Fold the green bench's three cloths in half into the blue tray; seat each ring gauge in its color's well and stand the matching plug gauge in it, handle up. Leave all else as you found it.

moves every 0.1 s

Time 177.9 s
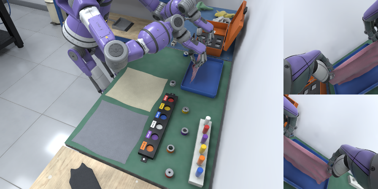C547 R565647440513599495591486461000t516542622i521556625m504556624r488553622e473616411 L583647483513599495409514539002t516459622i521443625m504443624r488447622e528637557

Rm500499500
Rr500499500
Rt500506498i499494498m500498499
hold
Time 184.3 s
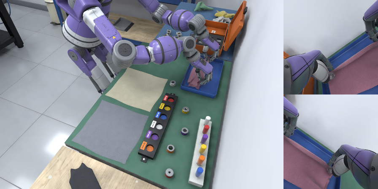C547 R576671435503600499592497461000t515543623i520556625m504556624r488552622e480621419 L595671479503600499408503539002t516459622i521443625m504443624r488447622e527637549

R507504496500500501500 L508504497500500501500
R506504497 L505505497501500501500
R505504498500500501500 L505505497501500501500
R505505498501500501500 L505505498501500501500
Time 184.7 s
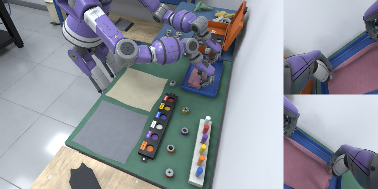C547 R578673434501600500592499461000t515543623i520556625m504556624r488552622e482620421 L597673477501600500408501539002t516459622i521443625m504443624r488447622e528636546

R505505497501500502500 L505504498500500501500
R504505498 L504505499500500501500
R502505499500500501500 L503505499500500501500
R500506500 L501505500501500501500
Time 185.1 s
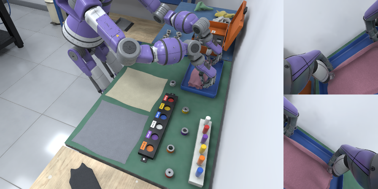C547 R579675433499600500592501461000t515543623i520556625m504556624r488552622e484620423 L599675477500600500408499539002t516459622i521443625m504443624r488447622e529634545

R500506499501500501500 L500505500501500501500
L500504500
R501501500
hold
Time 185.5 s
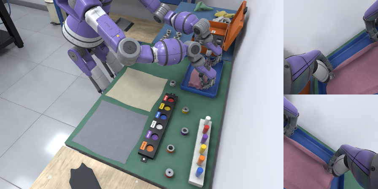C547 R580676433498600501592502461000t515543623i520556625m504556624r488552622e485621423 L599677477499600501408498539002t516459622i521443625m504443624r488447622e529634544

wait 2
L501500500
Rm500498500
R501500499t501504499i500496499m500499500 L501500499
R502500499t500498500i500499499m500501500r500504500 L502500499
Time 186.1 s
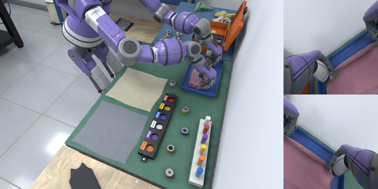C547 R580676433499600501592502461000t515543623i520556625m504556625r488552622e485621423 L599677477499600501408498539002t516459622i521443625m504443624r488447622e529634544

R503500499t500492501i501503500m500504500r500508500 L503500499t500497499i500503499m500501500r500499500
R503500499t500493502m500502501r500506500 L503500499t499502501i500500499m500499501r500495500
R503500498t500490502i500507501m500506501r500508500 L502500499t499509502i500495501m500495501r500492500
R503499498t500496501i500503501m500502501r500503500 L502500499t499507502i500497501m500497501r500494500
